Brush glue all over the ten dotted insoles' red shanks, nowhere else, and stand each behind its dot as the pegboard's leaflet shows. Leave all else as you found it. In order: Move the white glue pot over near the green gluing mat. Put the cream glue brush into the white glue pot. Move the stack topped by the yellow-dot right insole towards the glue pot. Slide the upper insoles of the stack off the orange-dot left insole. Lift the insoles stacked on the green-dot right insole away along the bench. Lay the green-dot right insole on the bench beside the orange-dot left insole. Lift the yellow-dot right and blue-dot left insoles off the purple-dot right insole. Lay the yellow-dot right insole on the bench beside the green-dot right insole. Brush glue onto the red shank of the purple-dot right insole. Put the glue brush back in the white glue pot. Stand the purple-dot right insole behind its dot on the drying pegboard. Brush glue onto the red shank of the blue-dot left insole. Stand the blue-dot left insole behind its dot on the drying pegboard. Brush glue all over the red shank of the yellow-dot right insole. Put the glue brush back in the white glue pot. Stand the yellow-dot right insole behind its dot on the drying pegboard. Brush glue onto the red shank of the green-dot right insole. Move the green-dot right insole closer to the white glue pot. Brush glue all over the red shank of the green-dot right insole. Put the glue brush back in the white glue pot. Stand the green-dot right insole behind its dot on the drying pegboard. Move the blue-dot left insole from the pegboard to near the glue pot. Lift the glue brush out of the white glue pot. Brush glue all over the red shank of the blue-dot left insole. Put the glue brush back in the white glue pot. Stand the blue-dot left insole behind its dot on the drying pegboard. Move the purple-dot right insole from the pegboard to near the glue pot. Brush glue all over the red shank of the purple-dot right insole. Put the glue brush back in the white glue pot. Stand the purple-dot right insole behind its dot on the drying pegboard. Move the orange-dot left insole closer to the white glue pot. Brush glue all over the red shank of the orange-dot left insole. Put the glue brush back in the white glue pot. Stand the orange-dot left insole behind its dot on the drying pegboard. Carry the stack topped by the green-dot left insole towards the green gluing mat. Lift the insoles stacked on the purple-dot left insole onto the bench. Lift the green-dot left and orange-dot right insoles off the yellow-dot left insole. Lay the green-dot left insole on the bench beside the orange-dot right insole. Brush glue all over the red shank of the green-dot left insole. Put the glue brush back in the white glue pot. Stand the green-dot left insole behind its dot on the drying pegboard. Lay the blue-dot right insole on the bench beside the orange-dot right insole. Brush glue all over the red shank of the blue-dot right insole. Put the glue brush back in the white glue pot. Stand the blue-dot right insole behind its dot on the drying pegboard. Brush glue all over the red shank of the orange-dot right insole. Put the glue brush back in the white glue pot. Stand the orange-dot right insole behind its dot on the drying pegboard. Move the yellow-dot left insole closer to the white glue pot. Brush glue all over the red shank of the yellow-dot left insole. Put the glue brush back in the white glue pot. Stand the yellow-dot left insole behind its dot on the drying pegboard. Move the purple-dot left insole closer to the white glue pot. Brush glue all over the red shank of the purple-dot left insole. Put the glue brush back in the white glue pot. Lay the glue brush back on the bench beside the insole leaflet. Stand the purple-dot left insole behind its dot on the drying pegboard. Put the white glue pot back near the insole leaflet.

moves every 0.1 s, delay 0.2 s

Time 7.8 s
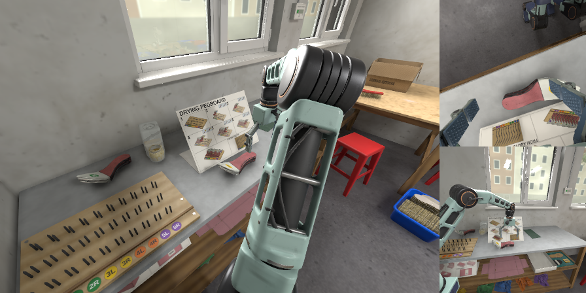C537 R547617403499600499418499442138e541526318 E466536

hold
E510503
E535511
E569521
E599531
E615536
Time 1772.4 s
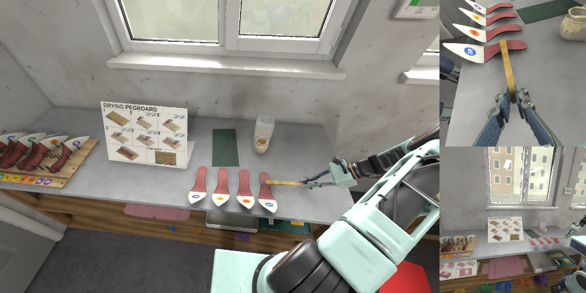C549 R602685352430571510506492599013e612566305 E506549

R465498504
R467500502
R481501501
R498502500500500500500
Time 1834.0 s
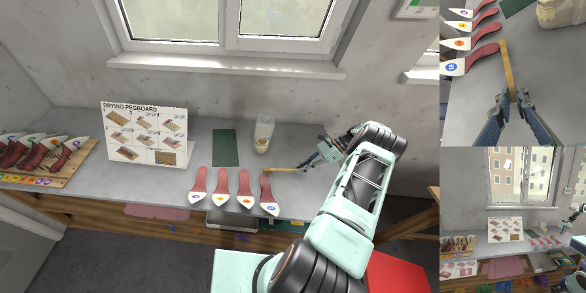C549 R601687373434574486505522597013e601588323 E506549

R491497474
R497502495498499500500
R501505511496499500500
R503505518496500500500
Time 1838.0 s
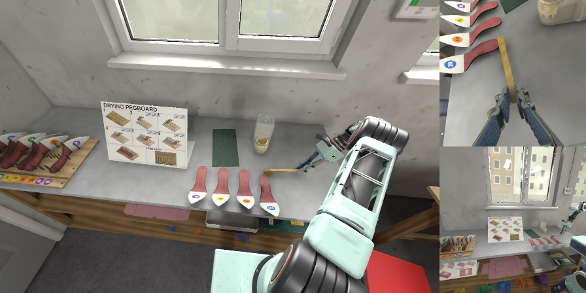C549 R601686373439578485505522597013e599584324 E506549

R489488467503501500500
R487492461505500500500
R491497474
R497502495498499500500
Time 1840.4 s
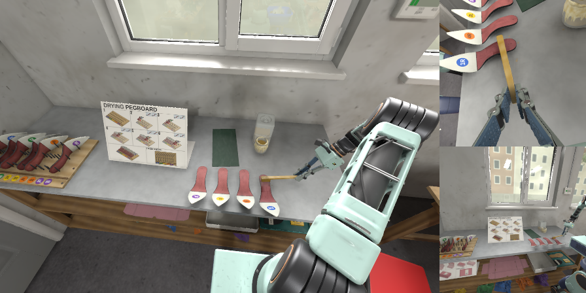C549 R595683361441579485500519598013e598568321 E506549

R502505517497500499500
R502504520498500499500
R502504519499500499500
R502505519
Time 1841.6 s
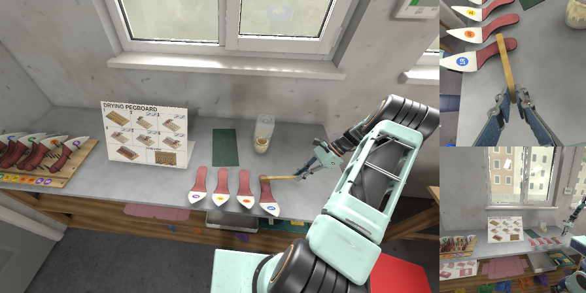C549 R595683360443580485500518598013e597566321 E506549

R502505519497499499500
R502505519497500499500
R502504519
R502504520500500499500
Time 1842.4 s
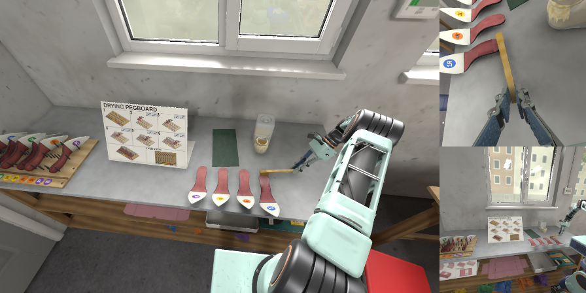C549 R596687372444581481498522597013e595579327 E506549

R497494464
R498499480499500500500
R500503500
R501505514498499499500
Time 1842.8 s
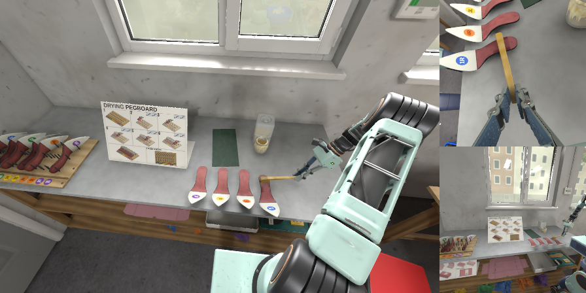C549 R595683360444582484499519598013e596565321 E506549

R502505519497500499500
R502504520497500499500
R502505519
R502505519500500499500
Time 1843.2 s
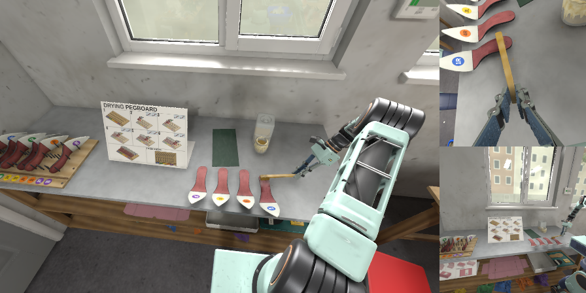C549 R595685366445581481499523597013e595570324 E506549

R501503516502500499500
R499497501503500500500
R498490483503501500500
R498489468503501500500
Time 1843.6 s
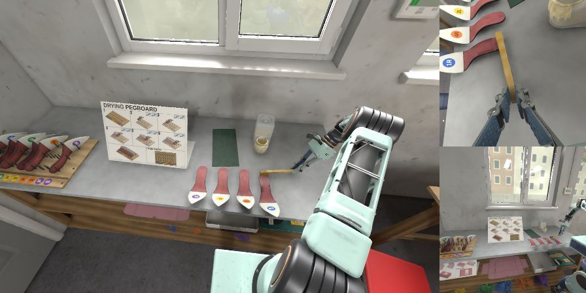C549 R596687372446582481498522598013e593578327 E506549

R497493464
R498499479499499500500
R500504500
R501506514497499500500
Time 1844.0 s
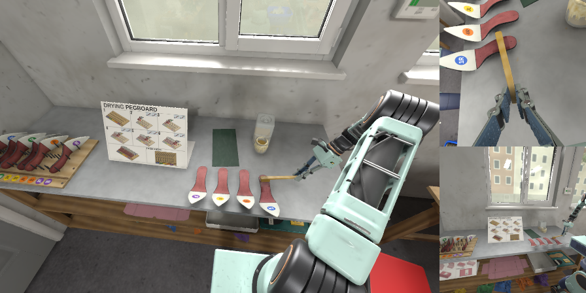C549 R595683360446583484500518598013e595564321 E506549

R502505518497500499500
R501504519498500499500
R502504519498500499500
R502504520500500499500
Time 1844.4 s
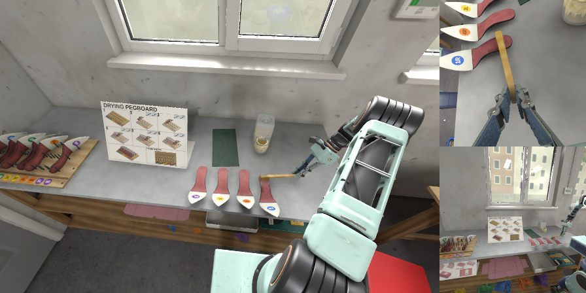C549 R595685365447582480499523597013e594569324 E506549

R502503517502500499500
R500497501503500499500
R498491482503500500500
R497489467
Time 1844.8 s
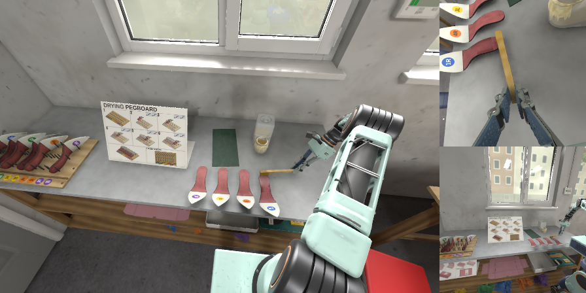C549 R596686373448583480499522597013e593576327 E506549

R497493464501500500500
R498499480
R499503500499500500500
R501505514497500500500
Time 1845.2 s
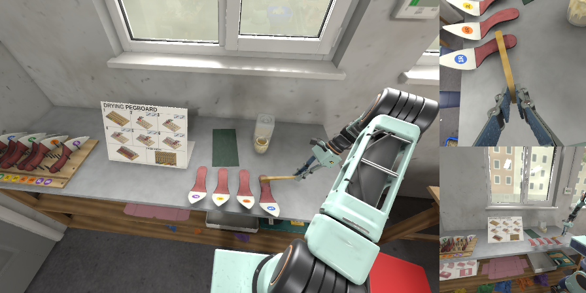C549 R595683360448584484499519598013e594563322 E506549

R502506519497500499500
R502505519498500499500
R502504519498500499500
R502504520500500499500
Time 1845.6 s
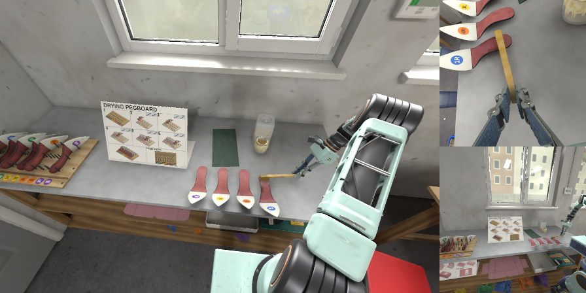C549 R595685365448583481499522598013e593568324 E506549

R501504517502500499500
R499496497503500500500
R498488478503500500500
R499489480
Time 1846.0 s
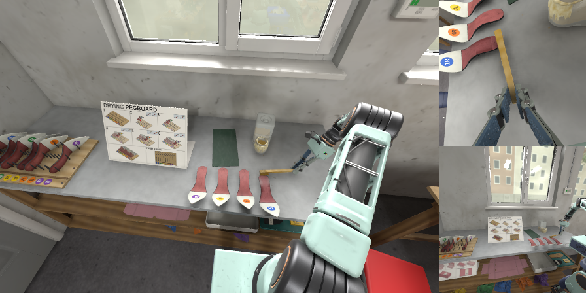C549 R595686372450584480499522597013e592575328 E506549

hold
hold
hold
R497499487501500500500
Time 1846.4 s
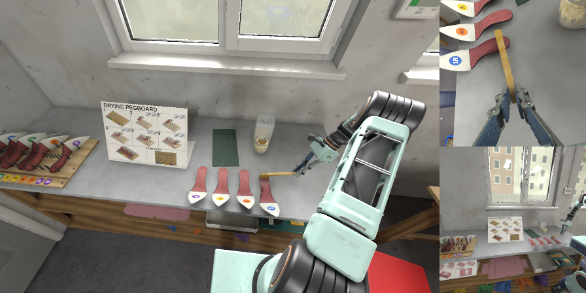C549 R595683366450585482499520598013e592566324 E506549

R495499477
R496501485
R498504499499500500500
R500505511498500499500
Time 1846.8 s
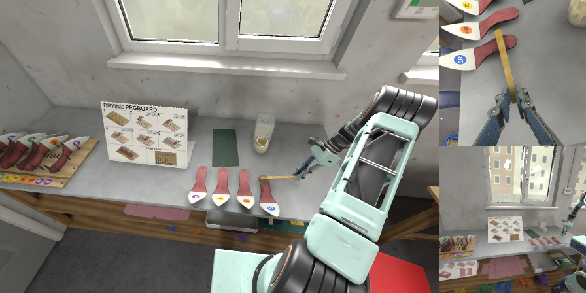C549 R594683361450585483499519598013e592562323 E506549

R502504518497500499500
R502504520497499499500
R502505519498499499500
R502505519500500499500
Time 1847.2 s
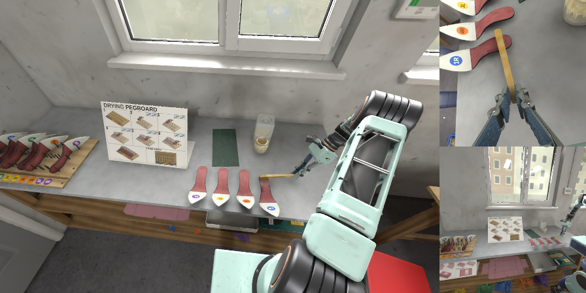C549 R594685366450585480499522597013e591566325 E506549

R502503516502501499500
R500496501503500500500
R498490482503500500500
R497490468503500500500
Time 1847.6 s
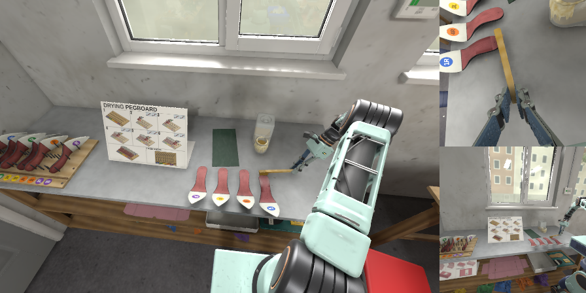C549 R595686373451585480499522597013e590573328 E506549

R497493464
R498499479
R500503500498500500500
R501506514497500499500
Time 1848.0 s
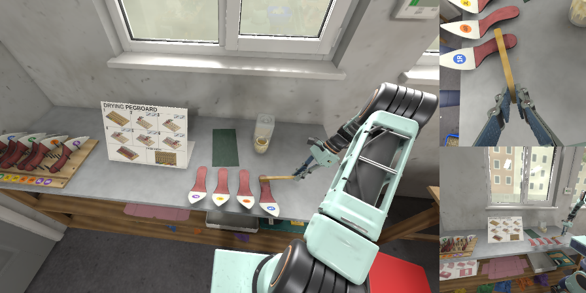C549 R594683360452586483499518598013e591560323 E506549

R502505519497500499500
R502504519498500499500
R501504519499500499500
R502505519500500499500
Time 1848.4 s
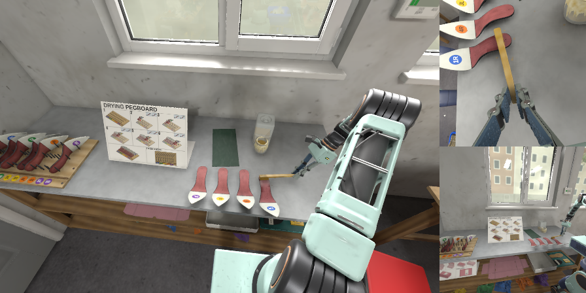C549 R594685366452586480499523597013e590565325 E506549

R502504517502500499500
R500497501503500500500
R498490482503500500500
R497489467
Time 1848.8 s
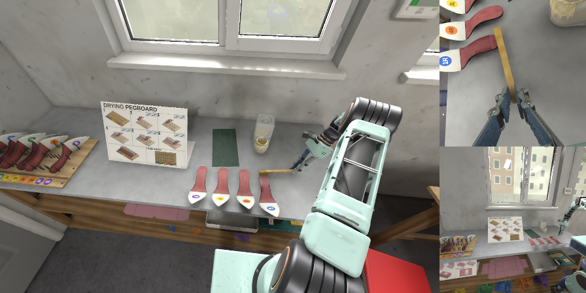C549 R595686373453586480499522598013e589572328 E506549

R496493464501500500500
R498499480
R500503501498499500500
R501505514
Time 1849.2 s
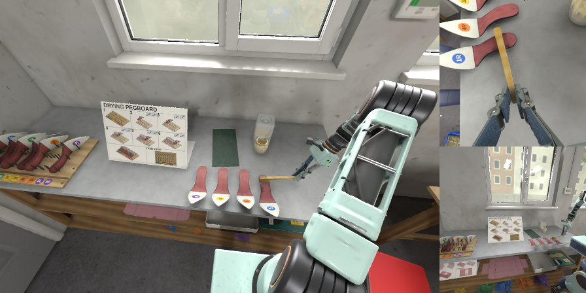C549 R594683360454587484500518598013e590559323 E506549

R502505518498500499500
R502505519498500499500
R502505519498500499500
R502505520
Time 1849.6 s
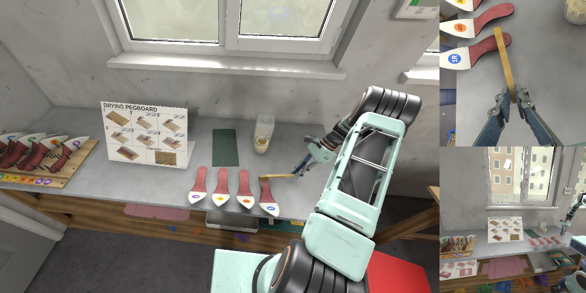C549 R594684365454587481499521598013e589563325 E506549

R502503516502500499500
R500497500503500499500
R498490482503500500500
R497489468503500500500e506466482
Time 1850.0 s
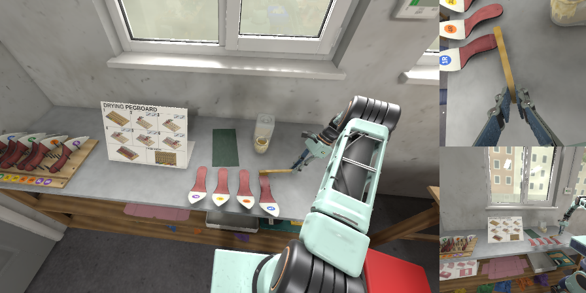C549 R595686372455587480499522598013e588571329 E506549

R497493464
R497499480
R499503500498500500500
R501506513497500500500
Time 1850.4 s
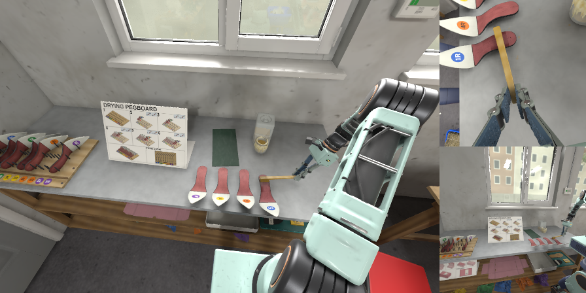C549 R594682360456588483499518598013e590558323 E506549

R502505519497500499500
R502504520498500499500
R502504520498500499500
R502505519500500499500
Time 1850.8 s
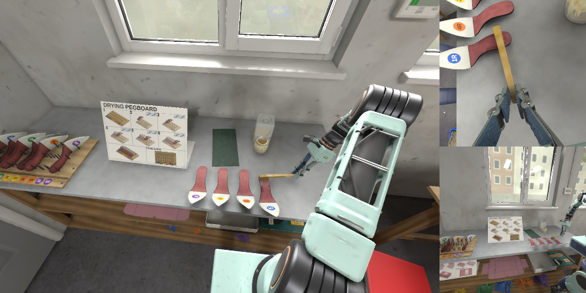C549 R594684366456588480499522597013e589563325 E506549

R502504517502500499500
R500497501503500499500
R498490482503500500500
R497489467503500500500
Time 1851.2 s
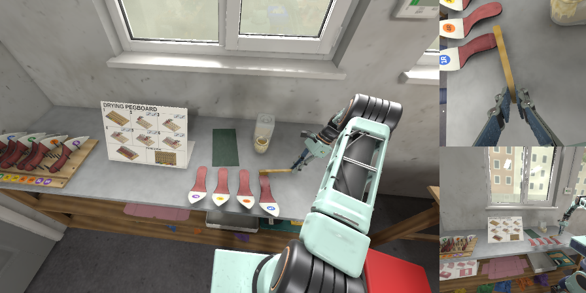C549 R595686373457588479499522597013e588570328 E506549

R497494464
R498499480
R500503500498500500500
R501505514497500500500
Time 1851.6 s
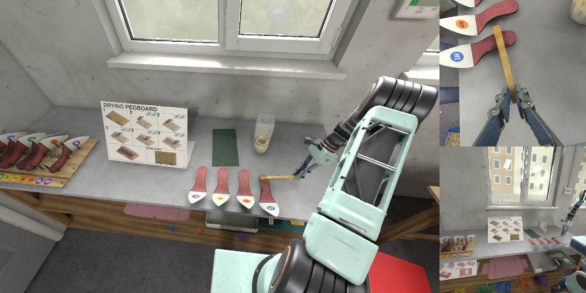C549 R594682360458589483499518598013e588557323 E506549

R501505518497499499500
R502504519498500499500
R502505520499500499500
R502505520500500499500
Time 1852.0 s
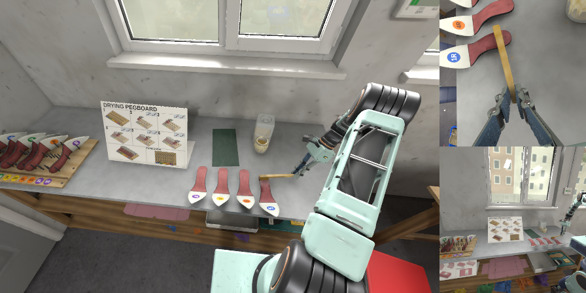C549 R594684366458588479499523597013e588562326 E506549

R502504516502500499500
R504495495503500499500
R507486471505500500500
R509485458512500500500
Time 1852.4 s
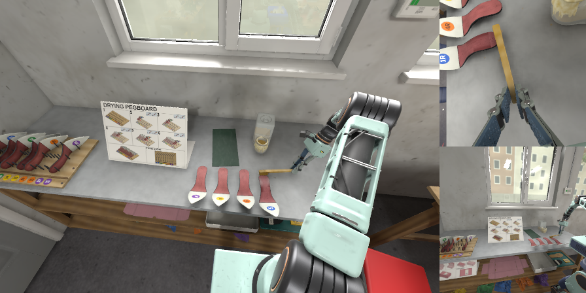C549 R595686372459589479499522598013e587569329 E506549

R508491456519500500500
R507498455525500501500
R506503457527500501500e538474437
R504503472518500501500e526489458
